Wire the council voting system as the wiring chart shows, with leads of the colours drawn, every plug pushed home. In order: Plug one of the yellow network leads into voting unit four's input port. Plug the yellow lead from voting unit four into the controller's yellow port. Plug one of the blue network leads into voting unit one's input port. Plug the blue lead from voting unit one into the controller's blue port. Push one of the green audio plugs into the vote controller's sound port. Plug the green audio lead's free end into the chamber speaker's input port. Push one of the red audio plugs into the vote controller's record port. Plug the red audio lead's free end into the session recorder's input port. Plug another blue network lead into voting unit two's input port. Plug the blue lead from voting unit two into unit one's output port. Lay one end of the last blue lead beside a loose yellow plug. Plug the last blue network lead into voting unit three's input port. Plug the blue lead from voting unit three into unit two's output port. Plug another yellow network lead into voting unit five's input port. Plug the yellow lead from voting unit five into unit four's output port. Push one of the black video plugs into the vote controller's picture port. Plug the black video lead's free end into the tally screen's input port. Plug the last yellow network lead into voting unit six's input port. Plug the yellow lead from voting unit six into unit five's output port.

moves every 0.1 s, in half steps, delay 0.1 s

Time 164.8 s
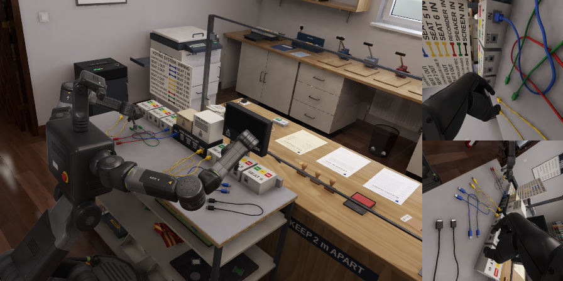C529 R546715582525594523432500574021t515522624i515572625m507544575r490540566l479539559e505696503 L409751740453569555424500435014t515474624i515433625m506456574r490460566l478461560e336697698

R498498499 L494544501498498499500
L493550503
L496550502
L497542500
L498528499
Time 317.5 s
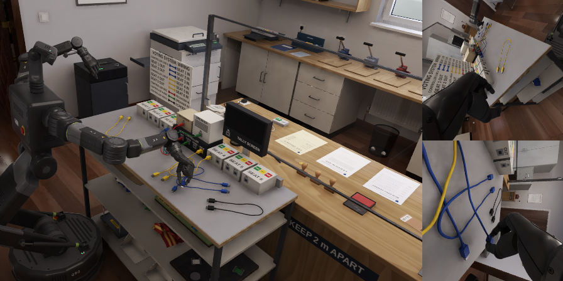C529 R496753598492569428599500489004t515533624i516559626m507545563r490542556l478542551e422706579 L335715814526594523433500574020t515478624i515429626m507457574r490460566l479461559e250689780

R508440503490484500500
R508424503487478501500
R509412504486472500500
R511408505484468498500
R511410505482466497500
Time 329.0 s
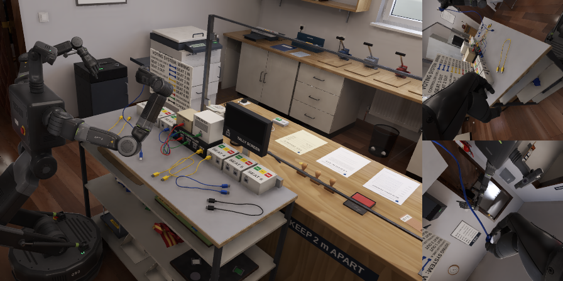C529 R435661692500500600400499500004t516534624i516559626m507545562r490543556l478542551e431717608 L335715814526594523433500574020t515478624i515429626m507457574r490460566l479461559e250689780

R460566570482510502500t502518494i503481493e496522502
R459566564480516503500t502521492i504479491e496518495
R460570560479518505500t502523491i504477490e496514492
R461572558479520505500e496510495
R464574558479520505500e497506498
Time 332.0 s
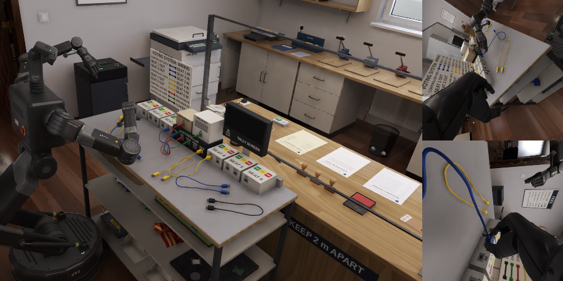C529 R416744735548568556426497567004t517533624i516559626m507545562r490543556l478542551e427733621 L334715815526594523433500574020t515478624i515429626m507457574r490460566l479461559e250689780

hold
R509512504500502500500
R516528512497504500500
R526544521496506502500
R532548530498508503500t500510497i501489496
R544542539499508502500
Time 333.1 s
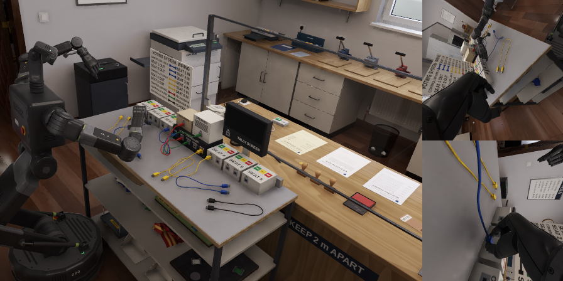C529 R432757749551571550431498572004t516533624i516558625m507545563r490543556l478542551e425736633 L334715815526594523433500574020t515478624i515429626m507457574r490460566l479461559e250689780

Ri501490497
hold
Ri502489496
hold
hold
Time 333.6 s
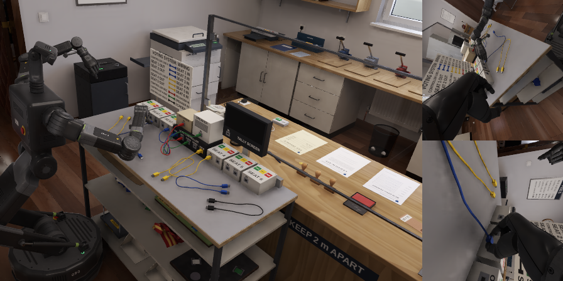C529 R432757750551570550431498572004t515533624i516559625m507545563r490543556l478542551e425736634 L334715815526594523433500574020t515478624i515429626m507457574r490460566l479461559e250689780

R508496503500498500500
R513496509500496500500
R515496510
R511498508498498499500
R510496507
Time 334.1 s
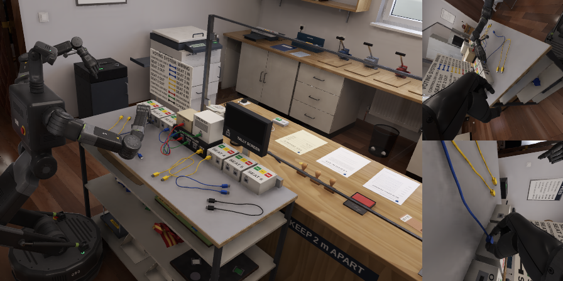C529 R435757752550571550430499571004t515533624i516559625m507545563r490543556l478542551e425735636 L334715815526594523433500574020t515478624i515429626m507457574r490460566l479461559e250689780

R508496506500500500500
R507498505
R508498503
R508498503t501513496i502487496
Rt501516495i502485495
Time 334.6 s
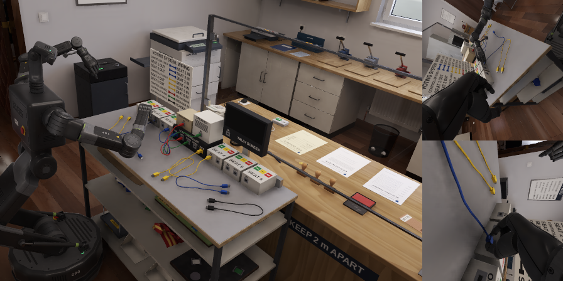C529 R436757753550571550430499571004t516533624i516559626m507545563r490543556l478542551e425734638 L334715814526594523433500574020t515478624i515429626m507457574r490460566l479461559e250689780

R506498502t501518494i503483494
Rt501520493i503480492
Rt501522492i504478491
Rt501523491i504477490
hold
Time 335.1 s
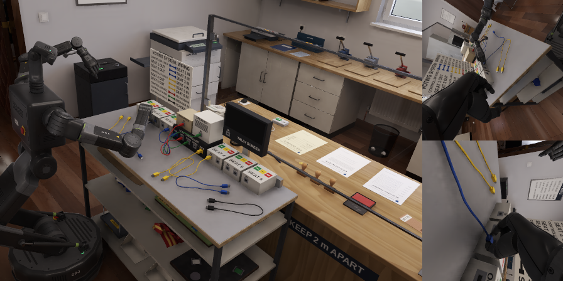C529 R437757754550571550430499571003t516534624i518559626m507545563r490543556l478542551e425734638 L334715815526594523433500574020t515478624i515429626m507457574r490460566l479461559e250689780

R506498499t502530487i506470485
R509500501t502532486i503468483
R513500502t502532485
R519500504i506468483
R522500503
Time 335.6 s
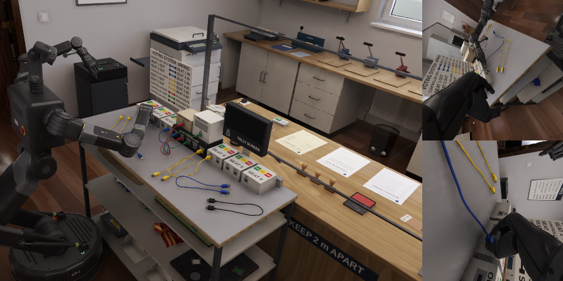C529 R437757754549571550429499571002t516535624i516559626m507545563r490543556l478542551e425734639 L334715814526594523433500574020t515478624i515429626m507457574r490460566l479461559e250689780

R527500504
R528500505
R524500505
R519500504
R517500507
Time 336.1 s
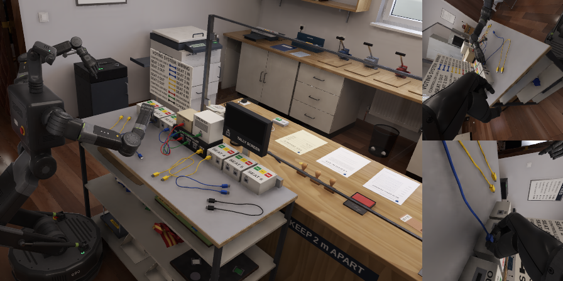C529 R438757755549571551429499570002t517536624i516560626m507545563r490543556l478542551e425734640 L334715814526594523433500574020t515478624i515429626m507457574r490460566l479461559e250689780

R516500509
hold
hold
R509500501t501524490i505474488
R502498497500500500500t500508497i501491497
R501498498t500499500i500501500
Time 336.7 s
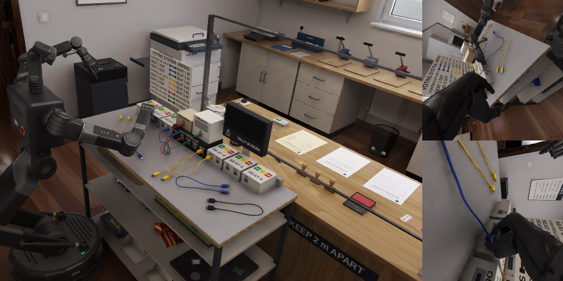C529 R438757755549571550429499571002t517535624i516560626m507545563r490543556l478542551e425734640 L334715814526594523433500574020t515478624i515429626m507457574r490460566l479461559e250689780

R500496497t500499500i500501500
R488484486t500499500i500501500
R475468473500502500500t500499500i500502500
R469454458500514500500t500495500i500505500m500500502r500499501l500499501
R470452449500526500500t499491500i500508499m500501504r500499502l500500503
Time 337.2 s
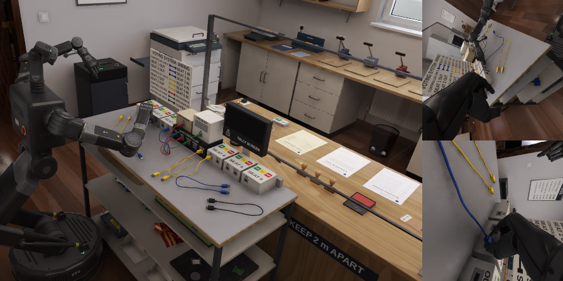C529 R435753752549571550430499571007t517532624i515563626m507545563r490543556l478542551e426733636 L335715815526594523433500574020t515478624i515429626m507457574r490460566l479461559e250689780

R479456440501534498500t498493500m499500505r500498506l501498505
R491464437501538498500m499498507r500499504l500499503
R503470438500540500500m500498507l500498504
R507474441500540500500m500499504r500498503l500499504
R509478443500540500500m500500502r500498503l501499503
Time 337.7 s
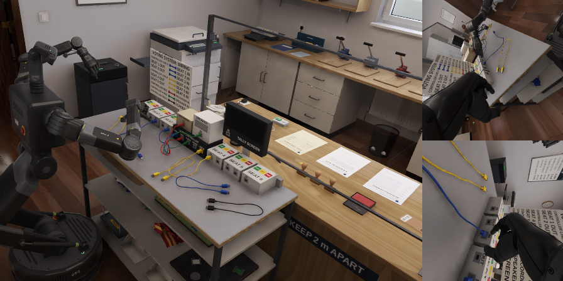C529 R433744737563571532455499589018t516524624i516570625m506543573r490541561l478539557e427732627 L334715815526594523433500574020t515478624i515429626m507457574r490460566l479461559e250689780

R507482441500540500500m500500501r500499503
R509484443500540500500l500500501
R511486444498540499500r500501501l500500501
R510490445498540499500r500501501
R510492445498540499500r500501501
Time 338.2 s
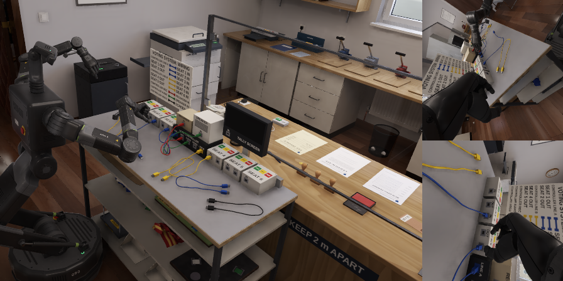C529 R436740720571570506492499600018t516524624i516571625m506543574r490540565l479539560e427733625 L334715815526594523433500574020t515478624i515429626m507457574r490460566l479461559e250689780

R510496445498538499500
R511498444498538499500
R511498444500540500500e500494500
R512498445500540500500
R512498445498540499500
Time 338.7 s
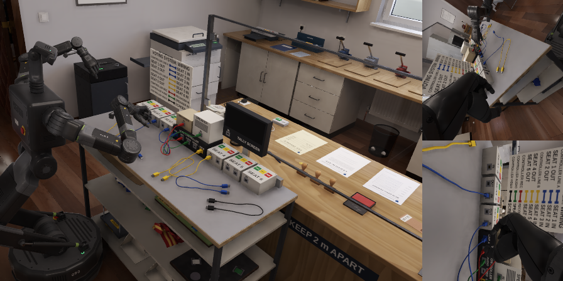C529 R438739706569570482526498596018t516524624i516571625m506543574r490540566l479539560e427732624 L334715815526594523433500574020t515478624i515429626m507457574r490460566l479461559e250689780

R512500442497540500500
R512498442497538500500
R512498442498538499500e506488495
R512498442498538499500e525430479
R514498439500538500500e536374467
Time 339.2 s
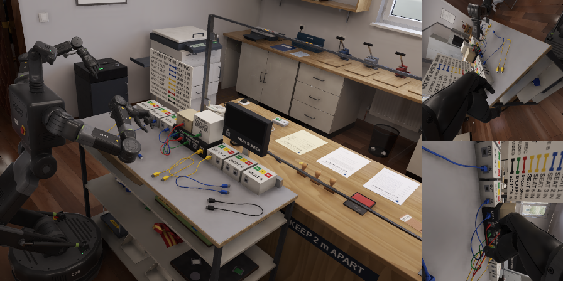C529 R441739692561570461554499584018t516524624i516571625m506543574r490540566l479539560e429728622 L334715815526594523433500574020t515478624i515429626m507457574r490460566l479461559e250689780

R517498431500540500500e531356460
R516502430499538502500e515380469
R515500437499532502500e504412473
R514500446499526502500e500440476
R508500464502516501500e498466482
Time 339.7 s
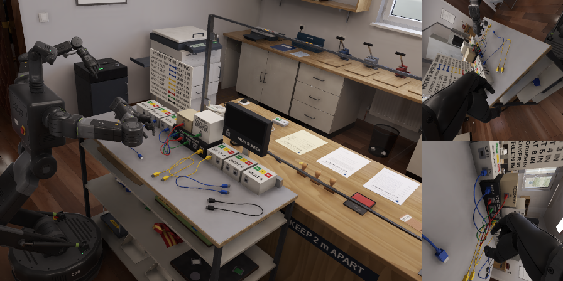C529 R444740676546569444577500563018t516524624i516571625m506543574r490540566l479539560e433701614 L334715815526594523433500574020t515478624i515429626m507457574r490460566l479461559e250689780

R502500480500510500500e499482494
R500498490
hold
hold
hold
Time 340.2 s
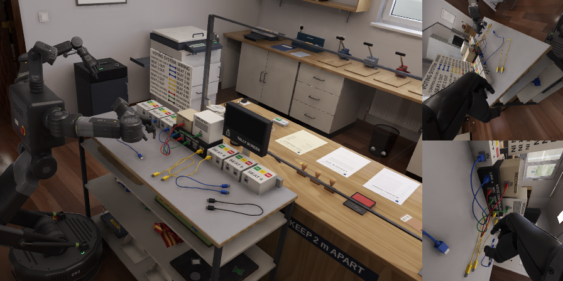C529 R445740672542569441581500558018t516524624i516571625m506543574r490540566l479539560e433698613 L334715815526594523433500574020t515478624i515429626m507457574r490460566l479461559e250689780

hold
hold
R498500499
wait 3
B496501500
B485504500
B471508500
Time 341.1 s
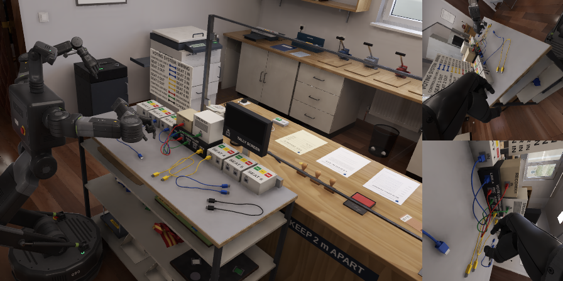C529 R444740672542569441581500558018t516524624i516571625m506543574r490540566l479539560e431698612 L334716814525594523433500574020t515478624i515429626m507457574r490460566l479461559e248689778

B462510500
B463509501
B475506501
hold
hold
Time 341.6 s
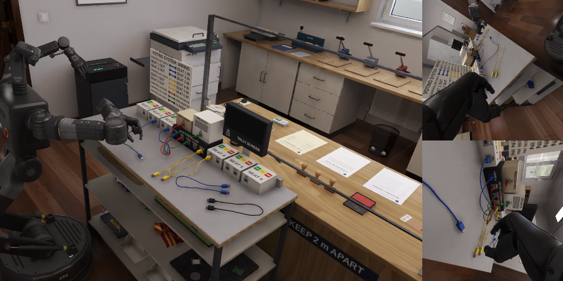C529 R427738663543569442581499559018t516524624i516571625m506543574r490540566l479539560e418698605 L316714805527593524433500574020t515478624i515429626m507457574r490460566l479461559e234689771

hold
hold
hold
hold
hold
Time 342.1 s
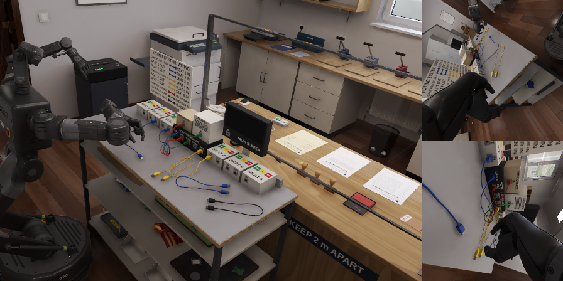C529 R429740664543569442581500559018t516524624i516571625m506543574r490540566l479539560e418698605 L319715806526594523433500574020t515478624i515429626m507457574r490460566l479461559e234689772

hold
hold
hold
R504512508e501494508
R509526519502498501500e501492516
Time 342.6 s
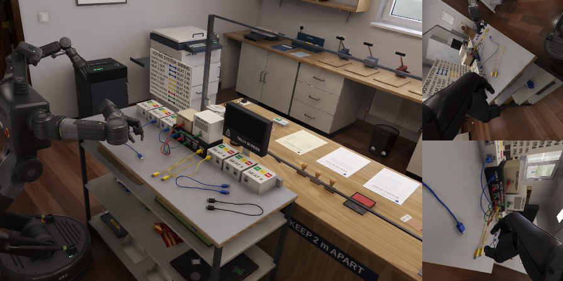C529 R430741665542569441581500559018t516524624i516571625m506543574r490540566l479539560e418698606 L319715807526594523433500574020t515478624i515429626m507457574r490460566l479461559e235689772

R510540520502496501500e501500516
R507542510
R503534502
R501518498
R500506497
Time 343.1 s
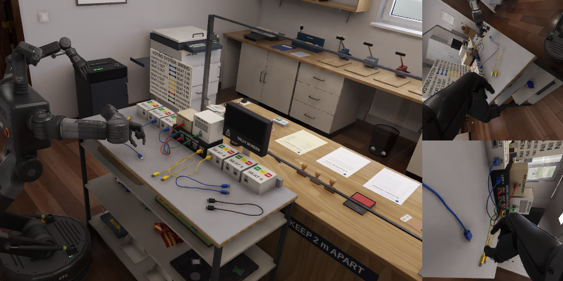C529 R432749668543570442580500560018t516524624i516571625m506543574r490540566l479539560e418700609 L319715807526594523433500574020t515478624i515429626m507457574r490460566l479461559e235689772

hold
hold
hold
R500512497500504500500
R500528497500508500500t500505499i500496499m500500499l500500499
R498546499500512500500t499500500i499500500m500500501l501500500
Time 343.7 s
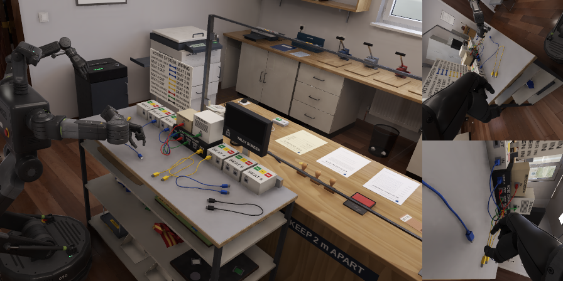C529 R432752668542570442581500559018t516524624i516570625m506543574r490540566l479539560e418702610 L319715807526594523433500574020t515478624i515429626m507457574r490460566l479461559e235689772

R500552500501514498500t500502500i500498500m500500501
R501550498500512500500t500507499i501493499m500500498r500500498l500501498
R500542497500508500500t501515497i502485497m500500497r500500497l500500497
R500530497t499496501i499502501m500500501r500500501l500500501
R500520497l500500502e499504509
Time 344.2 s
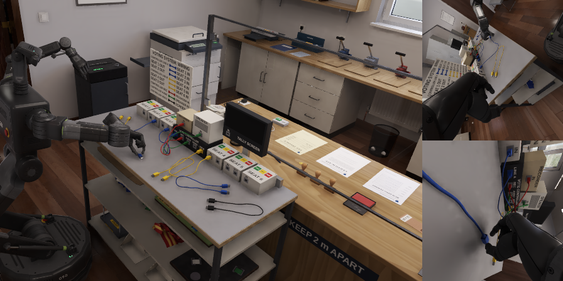C529 R432763668537569438586500551002t515535622i516560623m507543572r491540563l479539557e418708614 L319715807526594523433500574020t515478624i515429626m507457574r490460566l479461559e235689772

Rt501489502i499509502
Rt501496500i500503500
Ri500502500
hold
hold
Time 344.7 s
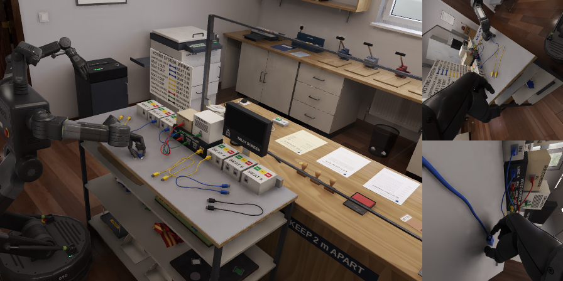C529 R432765668537569438586500551017t514524624i515569625m507543574r490540566l479539560e418708614 L319715807526594523433500574020t515478624i515429626m507457574r490460566l479461559e235689772

Rt501504500i500496500
hold
Rt500504500i500495500
R500500497t500504500i500495500
Ri501495500
R500500497t501504500i501494500
Ri501493499
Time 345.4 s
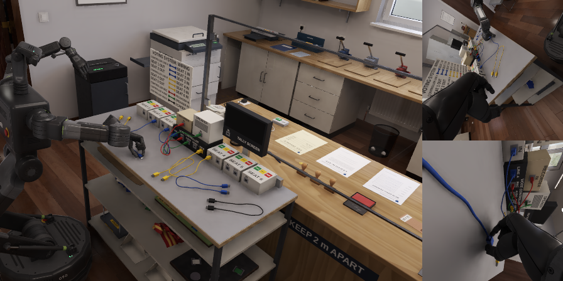C529 R432765668537570438586500551009t515529624i515564626m507543574r490540566l479539560e418708614 L319715807526594523433500574020t515478624i515429626m507457574r490460566l479461559e235689772

Rt500503500i501492499
Rt500503500i501493499
Rt500501500i500496499
Rt501508498i502490497m500500498r500500498l500500498
Rt502514495i503484494m500500497r500500497
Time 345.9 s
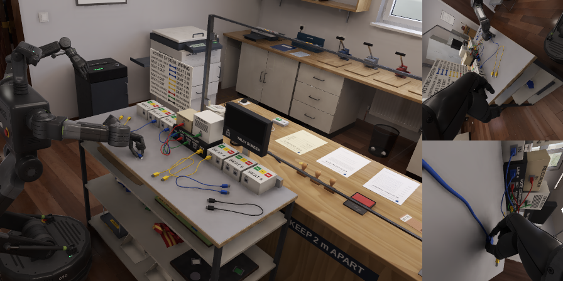C529 R432765669537569438586499551004t515532624i516559626m507543573r490540565l479539559e418708615 L319715807526594523433500574020t515478624i515429626m507457574r490460566l479461559e235689772

Rt502516494i503483493m500500497l501500497
Rt501516495i503481493m500500497r500500497
Ri503482493m500500497r500500497l501501498
Rm500500497l500500498
R498496496t502516495m500500497r499500497l500500498
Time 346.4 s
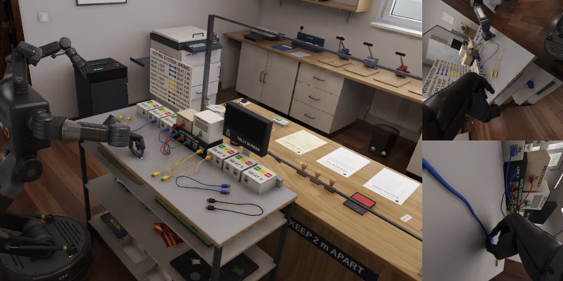C529 R432765668537569438586499551003t515533624i516559626m507544569r491540561l479540555e418708614 L319715807526594523433500574020t515478624i515429626m507457574r490460566l479461559e235689772

R497490498
R497478500t502514496i503485495m500500497r500501497l500501498
R498464503t501508498i502490497m500500497l500501498
R498458503t501507498i501492497m500500497r500501498l500501498e500476503
R496458502m500501498r499501499e501464506
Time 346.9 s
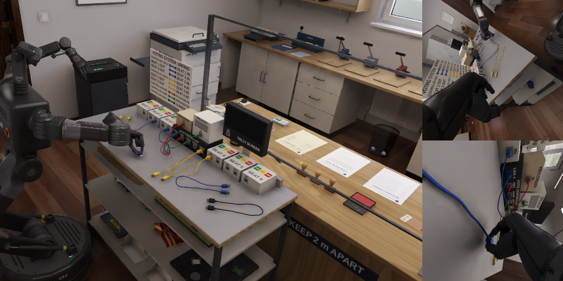C529 R431759669537570438586500551004t515532624i516559626m507544565r490541557l478541552e418705615 L319715807526594523433500574020t515478624i515429626m507457574r490460566l479461559e235689772

R496466502r499501499l500501499e499462512
R496476502i501492498r500501499e500470507
R499486502e499480509
hold
hold
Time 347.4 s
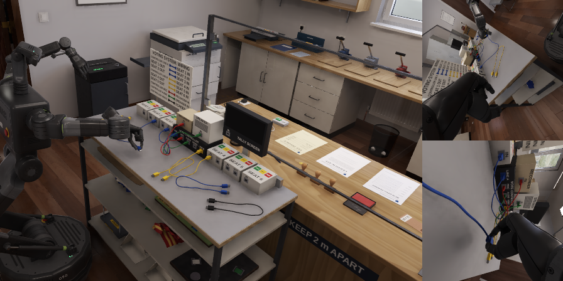C529 R431754670537570438586500551005t515532624i516559626m507545563r490542556l478542551e418698616 L319715807526594523433500574020t515478624i515429626m507457574r490460566l479461559e235689772

hold
hold
R500494510500492500500
R501490523500484500500
R500484537500474500500
R501484543501468498500
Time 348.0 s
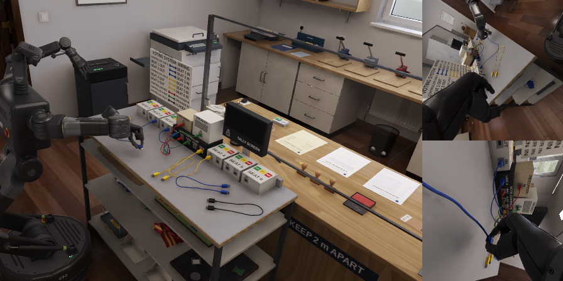C529 R431753675543569442581500559005t515532624i516559626m507545563r490542556l478542551e418697617 L319715807526594523433500574020t515478624i515429626m507457574r490460566l479461559e235689772

R502484546501462498500
R502486546502460501500
R501488543502460501500
R501490543502460501500t501509498i502490497e499488487
R501492540501460498500t501511497i502488496r500501500e499488487
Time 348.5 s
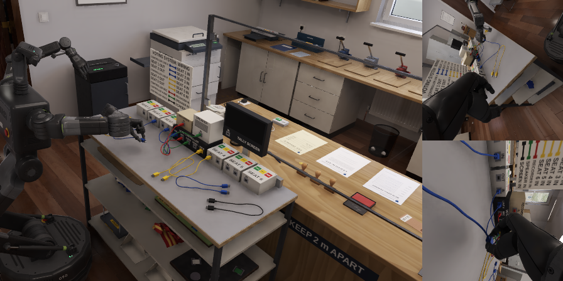C529 R432750688559570460556500583004t515532624i516559626m507545563r490542556l478542551e418695616 L319715807526594523433500574020t515478624i515429626m507457574r490460566l479461559e235689772

R503494541501460498500t501513496i502486495m500500499
R501496540502458501500t501515495i502485494
R504494540502460501500t501513496i502487495
R503496537502460501500t502514496i503485495
R503498537502460501500t502516495i503484494
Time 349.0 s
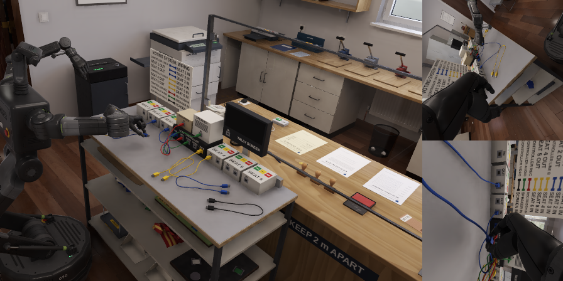C529 R433749699570569483524500597004t515533624i516558626m507545563r490543556l478542551e418694612 L319715807526594523433500574020t515478624i515429626m507457574r490460566l479461559e235689772

R503500537503460500500t502517494i503483493e500496480
R503502537503460500500
R505504538502460501500
R505508538502460501500
R505508538502460501500
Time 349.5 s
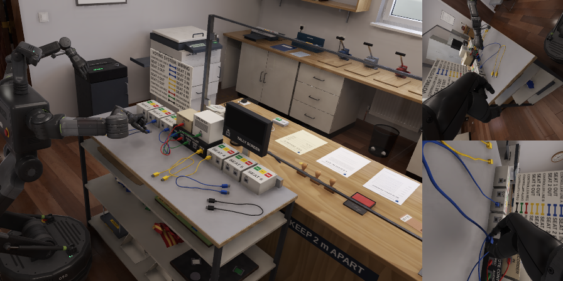C529 R434751712571570511486499599003t515533624i516558625m507545563r490543556l478542551e418694609 L319715807526594523433500574020t515478624i515429626m507457574r490460566l479461559e235689772

R505510538500458500500
R506512539500458500500
R505516541502460501500
R507518542502460501500e496468537
R509518543502460501500e490444559
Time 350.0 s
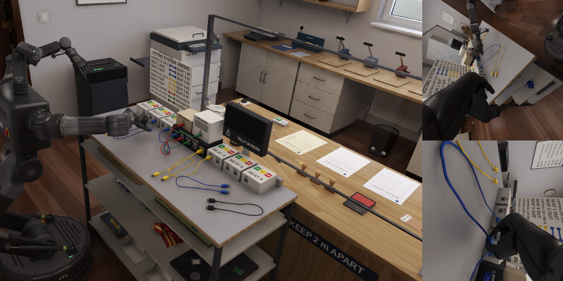C529 R435755722564570533455499589003t515533624i516558625m507545563r490543556l478542551e418691613 L319715807526594523433500574020t515478624i515429626m507457574r490460566l479461559e235689772

R516512543502464501500
R525502540503468500500t502514496i502485495e471428592
R533498536503476500500t502512497i502487496e475460580
R533504533499484502500t502507498i501492498l500500499e482492563
R529502528499492502500e492512546
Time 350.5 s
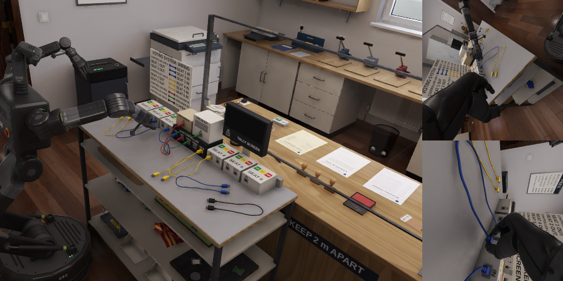C529 R442757734554570548435498576004t516533624i516559626m507545563r490543556l478542551e412678633 L319715807526594523433500574020t515478624i515429626m507457574r490460566l479461559e235689772

R520500517m500500501e496512527
R511496508t500508498l501500501
hold
hold
hold
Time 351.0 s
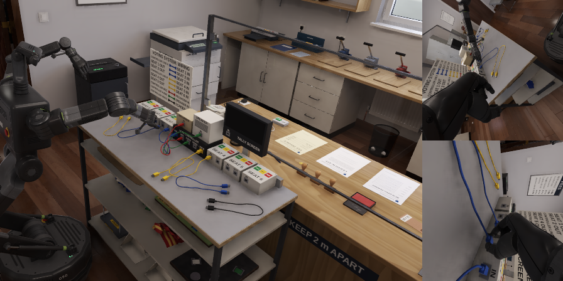C529 R445757737553570548433498575004t516533624i516559626m507545563r490543556l478542551e412680637 L319715807526594523433500574020t515478624i515429626m507457574r490460566l479461559e234689772

hold
R506498502501496498500
R513496507500492500500
R513496509500492500500
R510496507e500510510
R508498506e501516506
